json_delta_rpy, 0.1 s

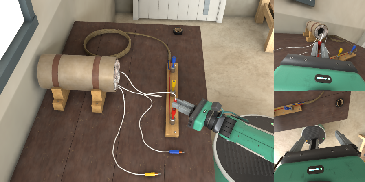R 437 -212 262, -1 0 -100, -1 -100 0, 110. L 553 261 131, 88 -47 2, -47 -88 -1, 11. Base. Camera 628 1022 968, 6 -70 -72, -100 -8 -1

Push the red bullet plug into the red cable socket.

{"left": {"grip": 0.00}}
